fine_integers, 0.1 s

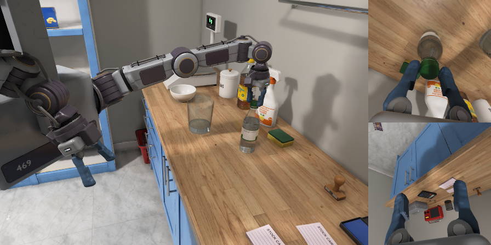R 277 -16 257, 43 16 -89, -35 94 0, 72. L 409 583 224, 0 0 -100, -95 32 0, 30. Base. Camera 669 -271 618, -48 72 -50, 83 56 0
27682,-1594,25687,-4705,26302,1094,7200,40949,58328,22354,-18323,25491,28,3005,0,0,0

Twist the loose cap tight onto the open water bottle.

28800,-229,22973,-6001,24276,2008,7200,40969,58337,21868,-9025,30063,15,23,3,-16,2
